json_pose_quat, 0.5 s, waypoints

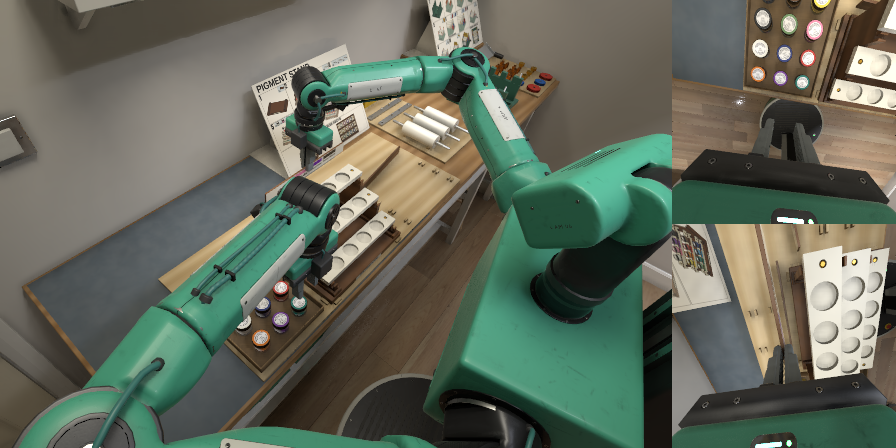R 607 -260 198, 1 0 -100, -98 19 -1, 4. L 417 59 218, 0 0 -100, -19 -98 0, 30. Camera 217 407 832, 27 -62 -74, -87 -48 8
{"right": {"position": [0.607, -0.260, 0.198], "rotation": [0.005, -0.635, 0.772, -0.003], "gripper": 0.004}, "left": {"position": [0.417, 0.059, 0.218], "rotation": [0.001, -0.995, 0.098, 0.000], "gripper": 0.030}}

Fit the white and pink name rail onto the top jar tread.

{"right": {"position": [0.519, -0.221, 0.208], "rotation": [0.003, -0.635, 0.772, 0.000], "gripper": 0.000}, "left": {"position": [0.416, 0.059, 0.218], "rotation": [0.001, -0.995, 0.098, -0.001]}}
